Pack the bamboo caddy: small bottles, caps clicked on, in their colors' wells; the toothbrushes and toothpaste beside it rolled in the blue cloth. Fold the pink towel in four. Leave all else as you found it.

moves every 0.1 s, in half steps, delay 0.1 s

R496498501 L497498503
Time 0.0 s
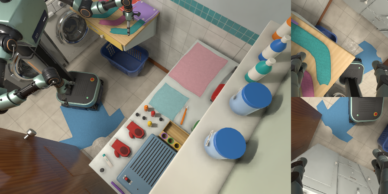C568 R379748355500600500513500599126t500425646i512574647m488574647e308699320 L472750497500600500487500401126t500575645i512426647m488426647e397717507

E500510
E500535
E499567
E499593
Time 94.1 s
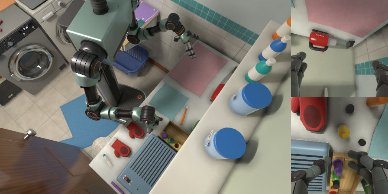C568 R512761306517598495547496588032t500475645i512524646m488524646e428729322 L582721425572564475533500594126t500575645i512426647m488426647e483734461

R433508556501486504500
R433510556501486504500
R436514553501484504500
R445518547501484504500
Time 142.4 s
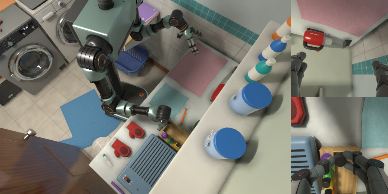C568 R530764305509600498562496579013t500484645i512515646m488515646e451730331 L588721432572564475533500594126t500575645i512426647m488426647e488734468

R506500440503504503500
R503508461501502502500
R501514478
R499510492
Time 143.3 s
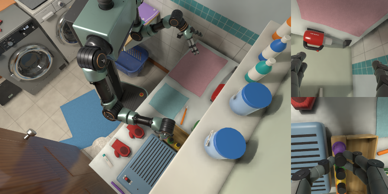C568 R532766292506600499563496577013t500484645i512515646m488515646e455724320 L588721432572564475533500594126t500575645i512426647m488426647e488734468

hold
hold
R499500503
hold
R498502501
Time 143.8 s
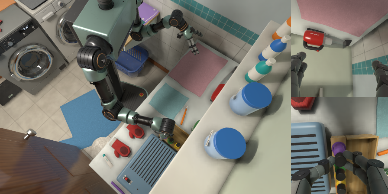C568 R532767293506600499563496577013t500484645i512515646m488515646e455724320 L588721432572564475533500594126t500575645i512426647m488426647e488734468

R498504501
R498506501
R499506503
R497506503
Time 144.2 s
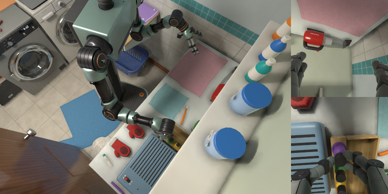C568 R532768292506600499563496577013t500484645i512515646m488515646e455725320 L588721431572564475533500594126t500575645i512426647m488426647e488734468

R497506503
R498506501
R498506501
R498504501
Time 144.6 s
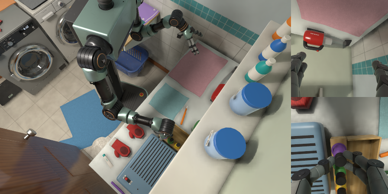C568 R532770293506600499563496577013t500484645i512515646m488515646e455725321 L588721432572564475533500594126t500575645i512426647m488426647e488734468

hold
R498504501
hold
R498498501
hold
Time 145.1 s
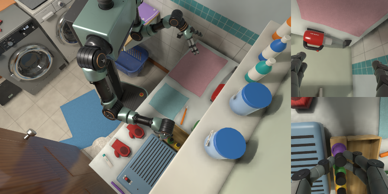C568 R532770293507600499563496577013t500484645i512515646m488515646e455725321 L588721432572564475533500594126t500575645i512426647m488426647e488734468

hold
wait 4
R498502501
hold
R499504503
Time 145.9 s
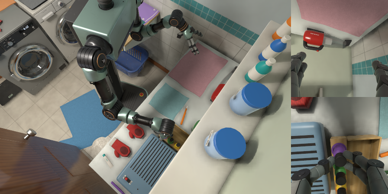C568 R532770292507600499563496577013t500484645i512515646m488515646e455725321 L588721432572564475533500594126t500575645i512426647m488426647e488734468

hold
R498506501
R498508501
R498508501i500484493m500489496
R498510501
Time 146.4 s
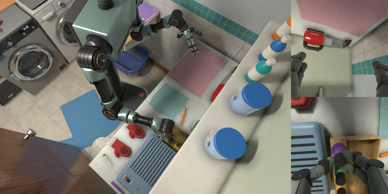C568 R532770293507600499563496577013t500484645i512515646m488515645e455725321 L588721432572564475533500594126t500575645i512426647m488426647e488734468

hold
R496510501
R496512501
hold
R496512501
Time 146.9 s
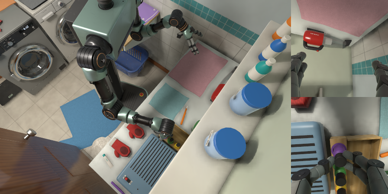C568 R532771293507600499563496577013t500484645i512514646m488515645e455725321 L588721432572564475533500594126t500575645i512426647m488426647e488734468

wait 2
R496506501
R496498501
R498494501
R498490501
hold
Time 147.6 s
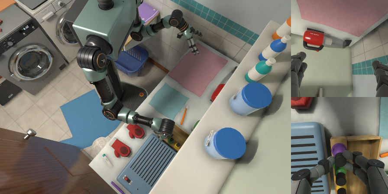C568 R532770292506600499563497577013t500484645i512514646m488515646e455725321 L588722431572564475533500594126t500575645i512426647m488426647e488734468

R497492503
hold
hold
hold
